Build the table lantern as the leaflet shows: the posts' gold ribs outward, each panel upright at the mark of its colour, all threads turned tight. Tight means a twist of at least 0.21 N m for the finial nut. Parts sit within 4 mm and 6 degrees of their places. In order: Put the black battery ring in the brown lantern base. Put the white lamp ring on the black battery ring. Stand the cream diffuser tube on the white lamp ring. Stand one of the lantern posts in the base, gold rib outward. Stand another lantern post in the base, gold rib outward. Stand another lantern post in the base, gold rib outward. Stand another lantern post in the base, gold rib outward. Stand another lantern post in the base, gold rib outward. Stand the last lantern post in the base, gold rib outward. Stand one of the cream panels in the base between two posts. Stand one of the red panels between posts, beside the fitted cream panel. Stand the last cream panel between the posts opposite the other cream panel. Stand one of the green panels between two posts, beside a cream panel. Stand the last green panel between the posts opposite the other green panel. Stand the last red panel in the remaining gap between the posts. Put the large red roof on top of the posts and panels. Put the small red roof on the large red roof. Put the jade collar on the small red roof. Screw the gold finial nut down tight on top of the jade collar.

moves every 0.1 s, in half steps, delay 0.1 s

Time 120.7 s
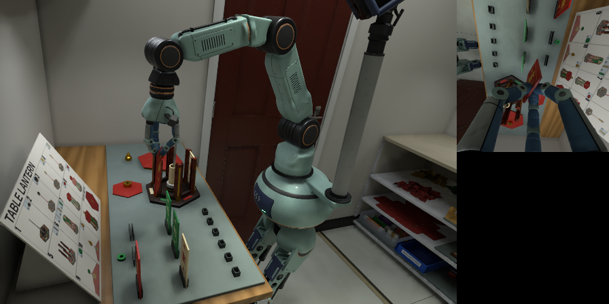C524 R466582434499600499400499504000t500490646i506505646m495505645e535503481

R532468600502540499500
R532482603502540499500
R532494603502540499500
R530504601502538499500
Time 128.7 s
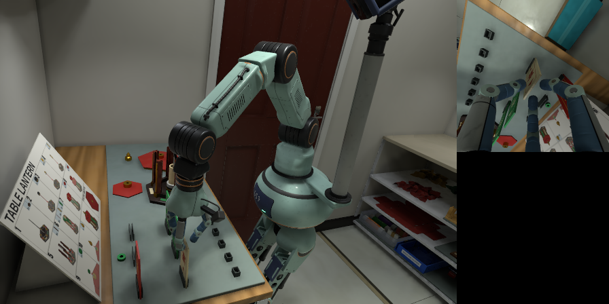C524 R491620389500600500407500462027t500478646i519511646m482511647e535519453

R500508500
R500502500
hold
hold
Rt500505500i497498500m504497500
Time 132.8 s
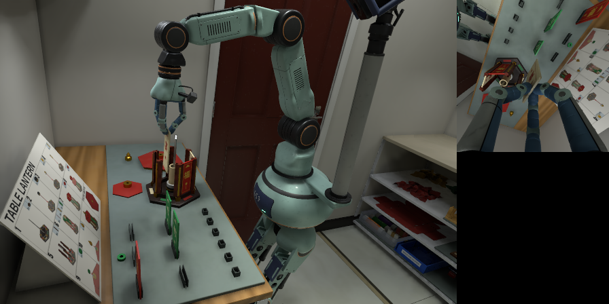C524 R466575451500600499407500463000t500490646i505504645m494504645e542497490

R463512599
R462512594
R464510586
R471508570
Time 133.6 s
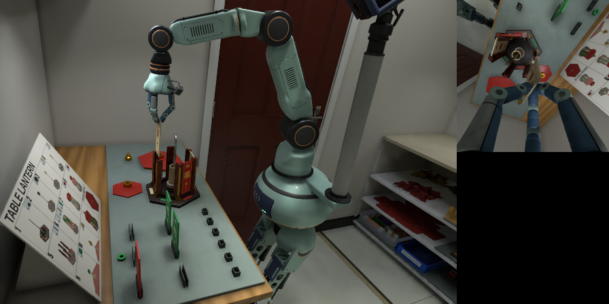C524 R453578483500600500407500463000t500490646i505504645m494504645e537498499

Rt500518489i481488485
hold
hold
Ri480487484
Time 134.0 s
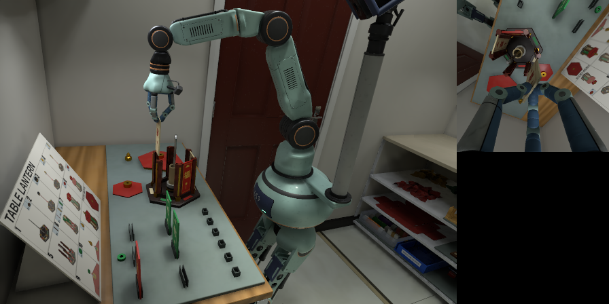C524 R453579484500600500407500463000t500490646i505504645m494504645e536498499

R497504499
R496508498502500499500
R496510498
R496512498501500497500
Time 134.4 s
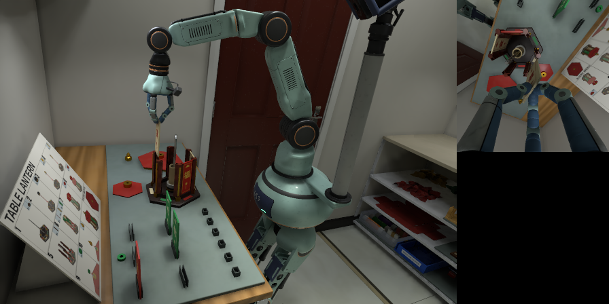C524 R452580484501600501407501463000t500490646i505504645m494504645e535498499

R497512499i479487483
R498510501
R500510500
R500510500
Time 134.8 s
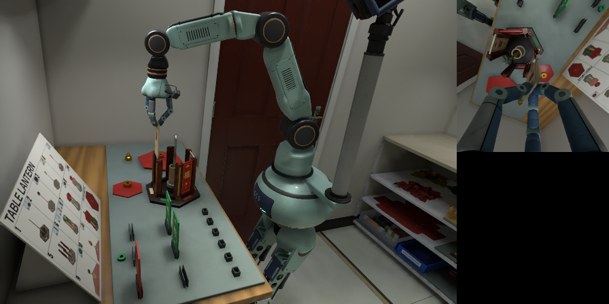C524 R452582484502600501407502463000t500490646i505504645m494504645e534499498

R500510500
R500508500
hold
hold
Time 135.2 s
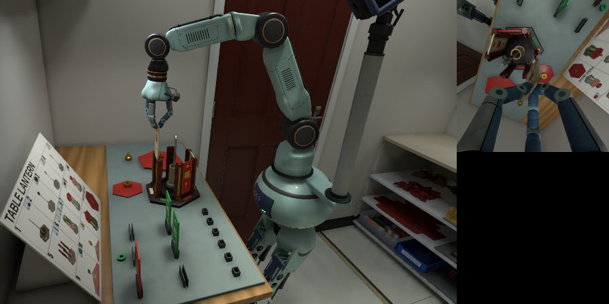C524 R452584484502600501407502463000t500490646i505504645m494504645e533500498

R500502500
R500518500
R500538500
R498554501
R500562500
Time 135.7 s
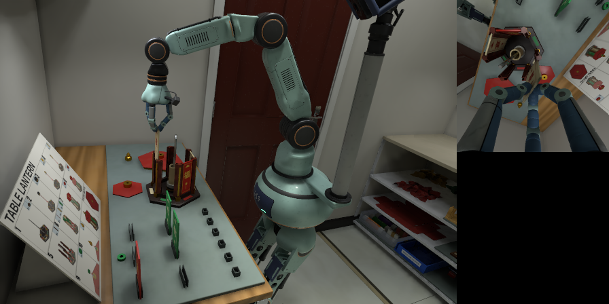C524 R452588483502600501407502463000t500490646i505504645m494504645e532500498

R500564500
R500566500
R501558502
R501548502i480487484
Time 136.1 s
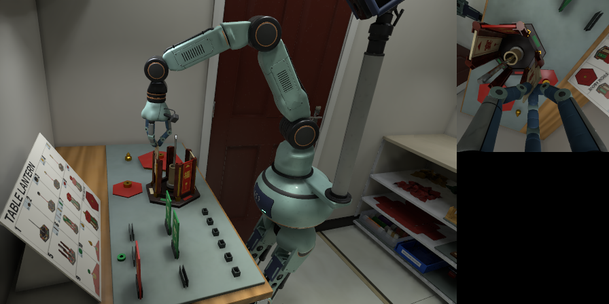C524 R452603484502600501407502463000t500490646i505504645m494504645e528503497

R500538500
R500530500
R500522500
R500514500
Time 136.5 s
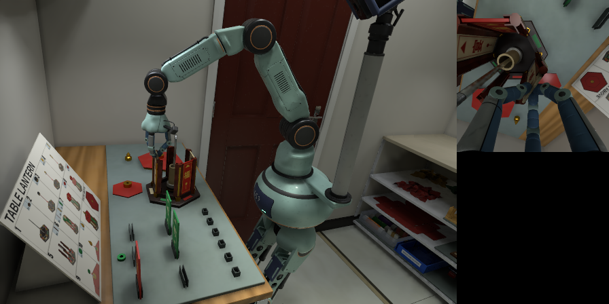C524 R452612484502600501407502463000t500490646i505504645m494504645e524505497

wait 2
R500500500
hold
Rt500514492i484490488m515491489
Rt500505498i494496497m505497497
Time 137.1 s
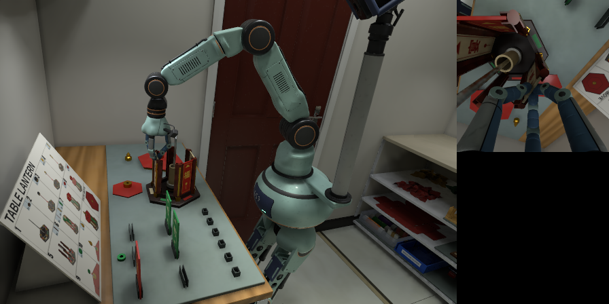C524 R452614484502600501407502463000t500490646i505504645m494504645e524506497

Rt500499500i501500500m499500500
Rt500497500i503501500m498501500
R500496500t500496500i504502500m496502500
R500482500t500490499i511505500m491505500
R501466494t500490500i510505501m491505501
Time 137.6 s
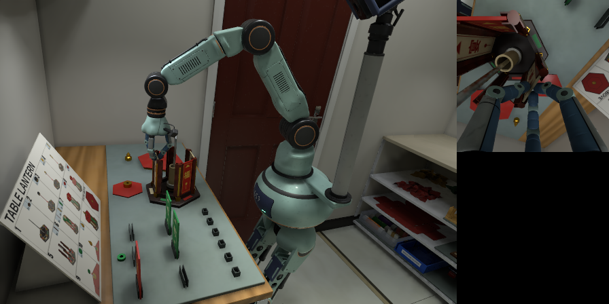C524 R452613484502600501407502463008t500485646i508506646m491506645e524506497

R513462468t500495500
R524468440t500500501i504502501m496502501
R533486418
R539502407498500501500
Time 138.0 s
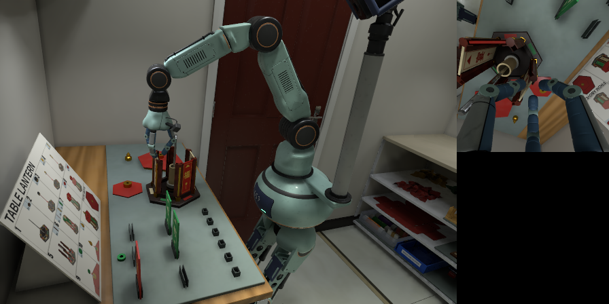C524 R455606475501600501407502463025t500478646i517510647m483511646e528503495

R539508405i501500500
R540506402
R540508402
R539508405498498501500
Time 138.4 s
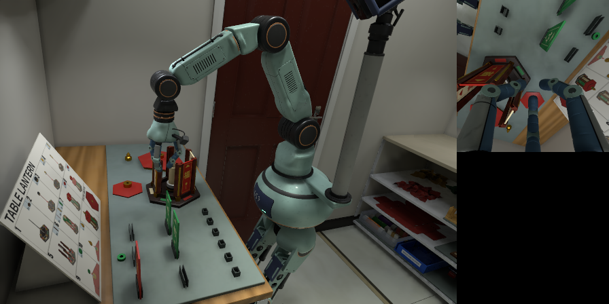C524 R464607453501600501407501463026t500479647i518510647m482511646e532503488

R533510418
R525512435
R515518460
R508522479
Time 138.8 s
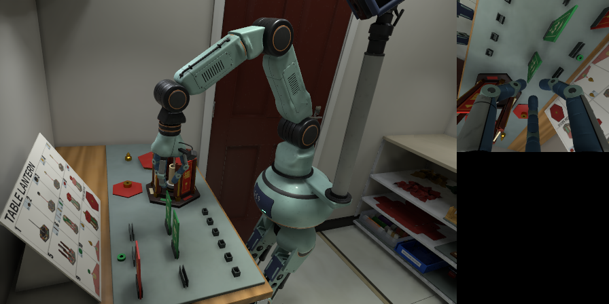C524 R471610437500600501408500462026t500479647i518510647m482511646e533504480

R503520493
R501514497
R500506500
R500502500
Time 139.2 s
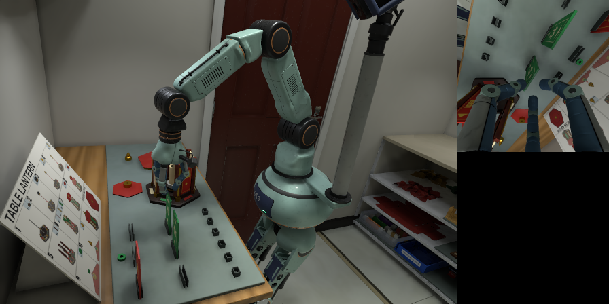C524 R471614435500600500408500462026t500479647i518510647m482511646e532506478

hold
hold
R501514502
R503528501
R503530501
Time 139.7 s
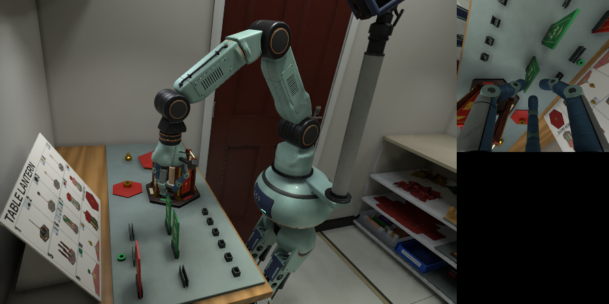C524 R472616435500600500408500462026t500479647i518510647m482511646e531506478

R502526499
R500518500
R500512500
hold
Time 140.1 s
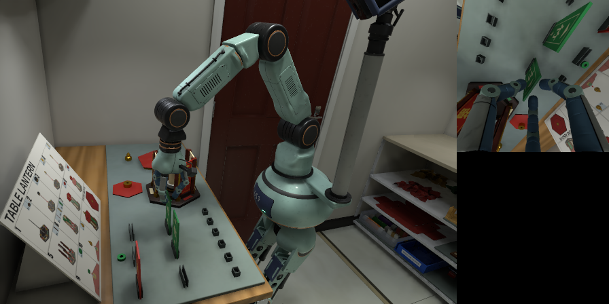C524 R472621435500600500408500462026t500479647i518510647m482511646e530508476

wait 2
Rt500506500i495497500m503498501
hold
Rt500506500i495497500m504497500
Rt500506500i495497500m505497500
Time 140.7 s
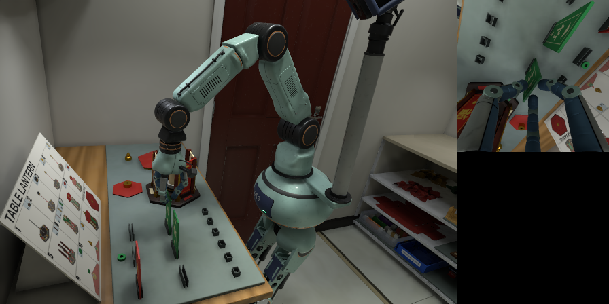C524 R472621435500600500408500462020t500483647i515509647m484510647e529508476

Rt500505500i495497500m505497500
Rt500506500i495497500m505497500
Rt500502499i499499499m505497499
Rt500500499m506496499
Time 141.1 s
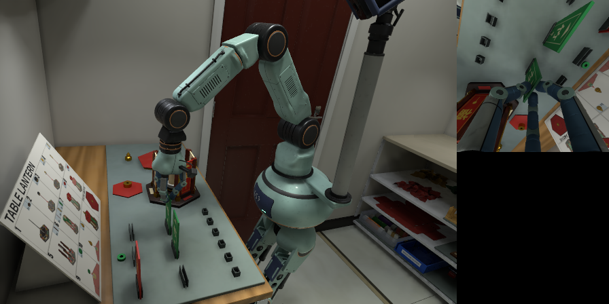C524 R472621435500600500408500462008t500489647i510506647m489507647e529508476

Rm506496499
Rt500505498i495497498m504497498
Rt500513494i486492493m511493492
Rt500520489i479488486m518488485
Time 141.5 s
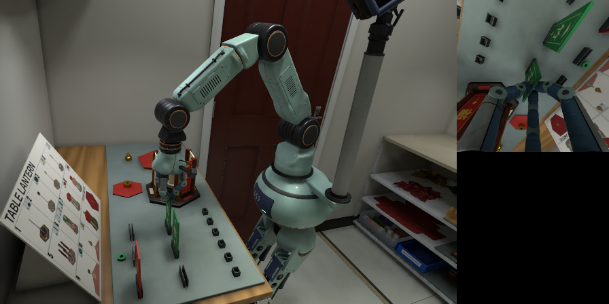C524 R472621435500600500408500462005t500488647i510506646m493505647e529508476

R500490500t500520488i480486484m520486483
R500470500t500520488i481486485
R500444500
R500418500t500519489i482486486m519486484
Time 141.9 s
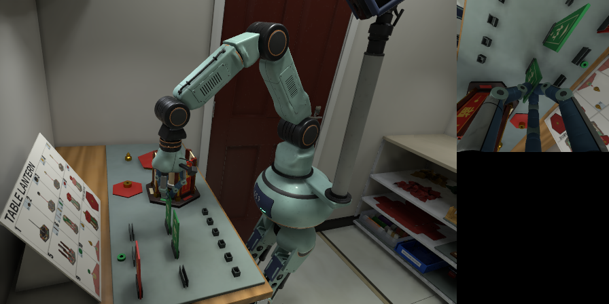C524 R472618435500600500408500462000t500490646i506505645m495505646e530507477

R502406503
R506396510500496500500
R513402525500490500500
R521408541500484500500
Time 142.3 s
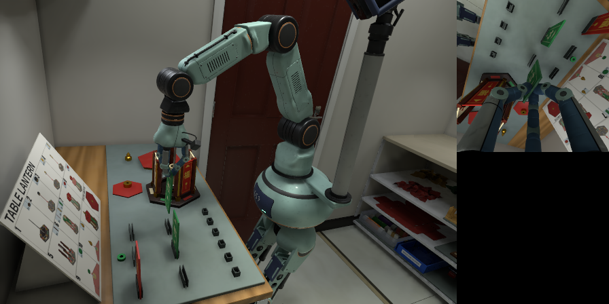C524 R473598436500600500408500461000t500490646i506505645m495504645e538501482

R533428560502476499500i483485486m518485485
R542446578502468499500
R544468588502462499500
R541480595502460499500
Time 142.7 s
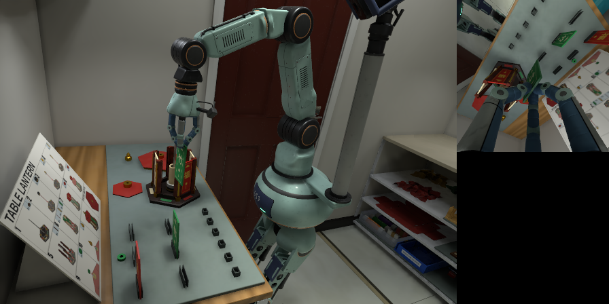C524 R479582449500600499417499445000t500490646i506504645m494504645e550493493

R529486602502458499500
R513488603502456499500
R494488603503456501500
R475488603503456501500i484484486m517484485
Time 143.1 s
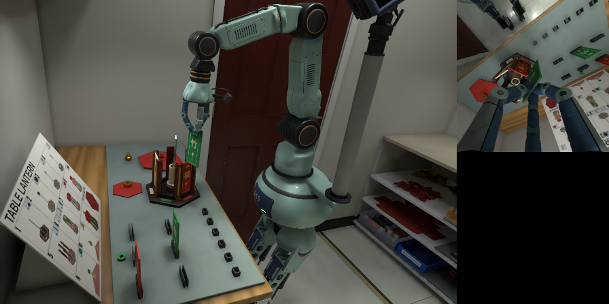C524 R486578471500600499438499421000t500490646i506504645m494504645e563489502

R461490600503456501500
R451490595503458501500
R450492586503464501500
R453496576503468501500
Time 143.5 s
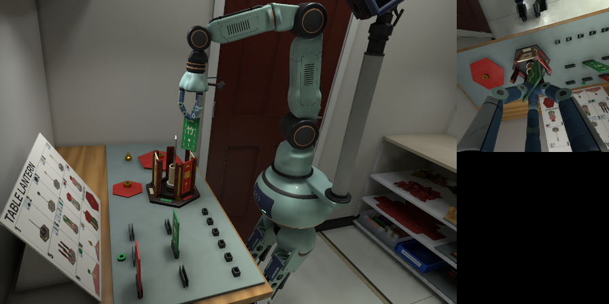C524 R478575492500600499467499406000t500490646i506504645m494504645e562489504

R465504557503476501500
R479516534503486501500
R489522516503494501500
R496518505
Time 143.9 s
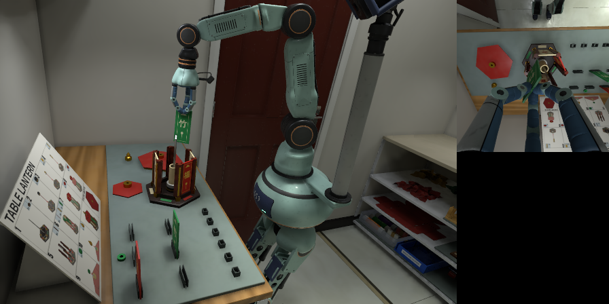C524 R471576505500600499485499401000t500490647i506504645m494504645e555491505

R498510501t500520488i485484487m516484486
R500504500
hold
hold
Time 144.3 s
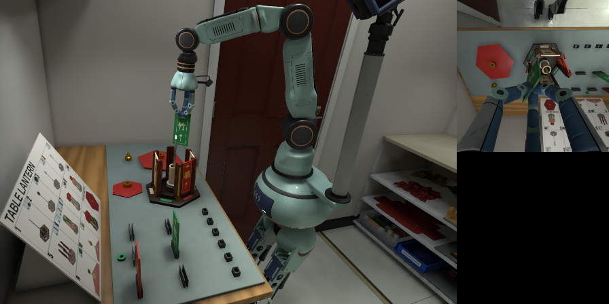C524 R470578506500600500486500401000t500490647i506504645m494504645e554491505

R500502500
R500506500
R500508500502500499500t500521487i486484487m515484486
R499510498503498498500
R499512498
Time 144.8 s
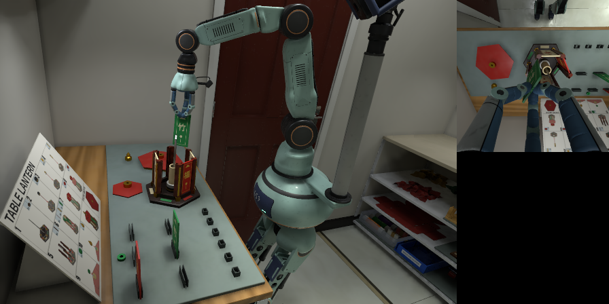C524 R470580506500600501486501401000t500490646i506504645m494504645e553491505

R499512498502500499500
R500510500
R500510500i487483487
R500510500
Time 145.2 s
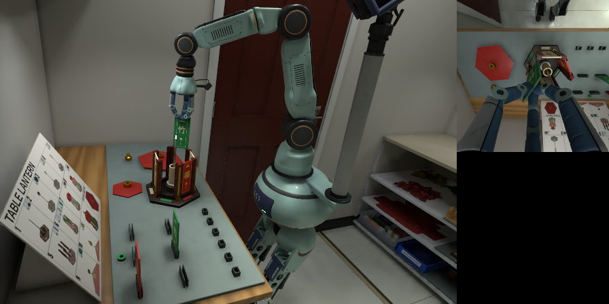C524 R470582505501600502486502401000t500490646i506504645m494504645e552491505

R500510500
R500508500t500520488i480488484m521488483
hold
hold
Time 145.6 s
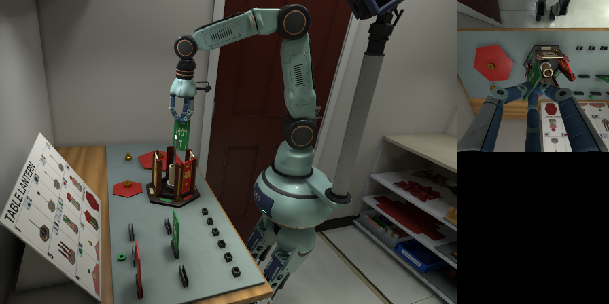C524 R470584505501600502486502401000t500490646i506504645m494504645e551492505

R500504500
R500520500
R500536500
R500552500
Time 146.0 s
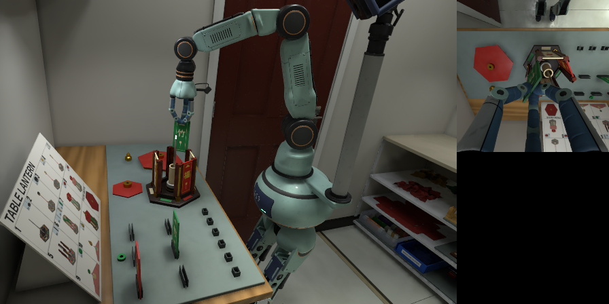C524 R470586505501600502486502401000t500490646i505505645m495505645e550492505

R500562500
R500566500
R500564500
R502558499
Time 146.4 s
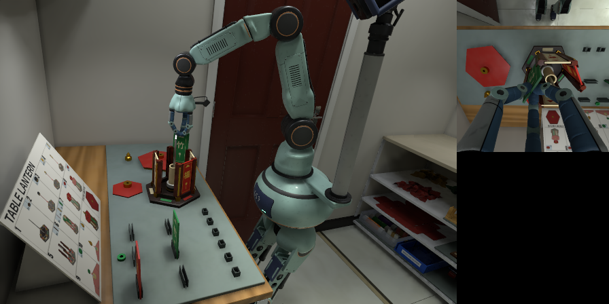C524 R470599505501600502486502401000t500490646i505505645m495505645e545494505

R500550500
R500540500
R500530500
R500520500
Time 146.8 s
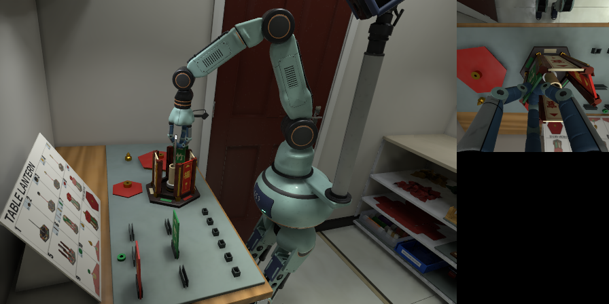C524 R470611505501600502487502401000t500490646i505505645m495505645e539496505

R500514500
R500508500
hold
hold
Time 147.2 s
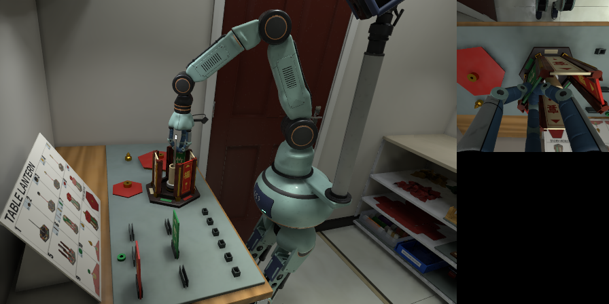C524 R470614505501600502486502401000t500490646i505505645m495505645e537497504

Rt500515492i485490489m516490488
Rt500505498i495496497m506496497
Rt500499500i501500500m499500500
R500496500t500497500i503501500m497501500
R500480500t500496499i504502499m496502499
R500460500t500490499i509505500m490505500
R502432499t500490500i510505502m490505501
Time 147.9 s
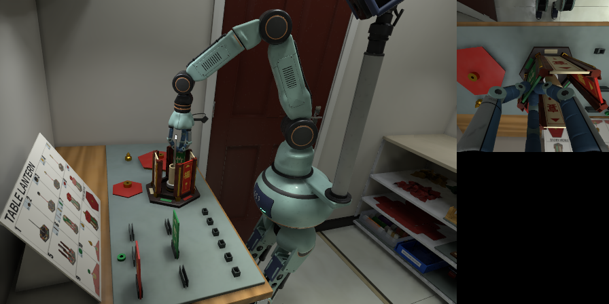C524 R470612505501600502486502401006t500486647i508506645m492506646e538497504

R501412494500502500500t500494500
R503404482499506498500t500499500
R504406465499512498500t500501500
R507430436500520500500i501500500m499500500
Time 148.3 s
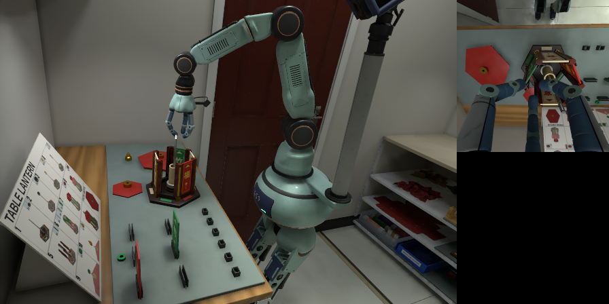C524 R470594504501600502484502401026t500478646i517511647m482511646e548493504

R510458411500528500500
R513488400499532498500
R511510397497532499500
R511526397497532499500
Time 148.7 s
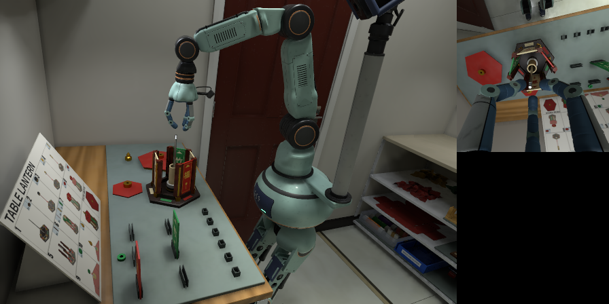C524 R473584486501600502465503406026t500479646i518511647m482511647e552492501

R511534397497534499500
R510538399496532500500
R513544400496532500500
R511546401498532501500
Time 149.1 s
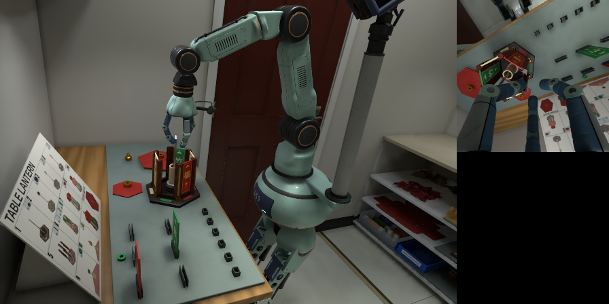C524 R475590464501600501443502418026t500479646i518511647m482511647e548494495

R511546401498532501500
R512546403497530499500
R511546401496530500500
R511546401497532502500
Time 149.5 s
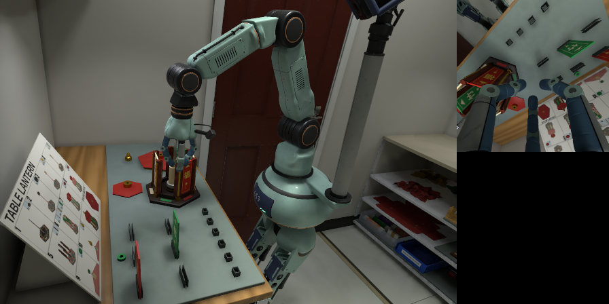C524 R478600442501600501425502434026t500479646i518511647m482511647e541498485

R510544404498532501500
R510540414498528501500
R508534429497522499500
R506524449497516499500
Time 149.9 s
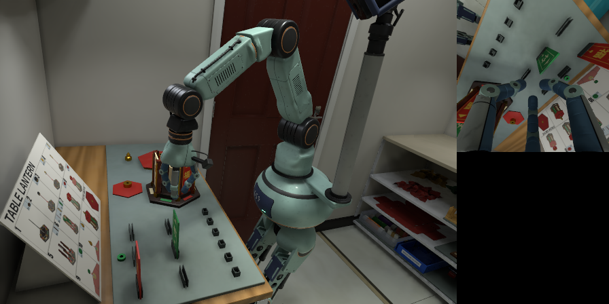C524 R480609421500600501412501453026t500479646i518511647m482511647e536505473

R503516467498510501500
R503512479498506501500
R501508487498504501500
R500502493
